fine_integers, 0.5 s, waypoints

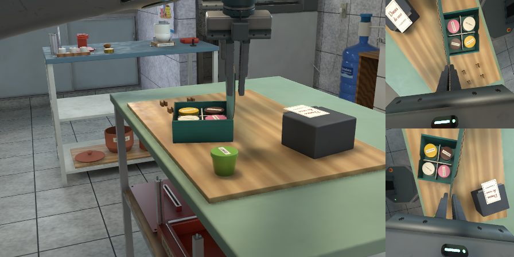R 677 -56 152, 3 18 -98, 98 -18 -1, 14. L 722 174 190, 0 0 -100, -98 19 0, 4. Base. Camera 403 -947 377, 18 93 -32, 98 -20 -2
67681,-5562,15214,-23150,-19253,-2100,1362,72206,17426,18976,19945,-24221,6,401,0,0,0

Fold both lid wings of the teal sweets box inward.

67367,-5419,15233,-23859,-18438,-2242,0,71968,17432,18967,20892,-23510,-51,0,-3,0,3
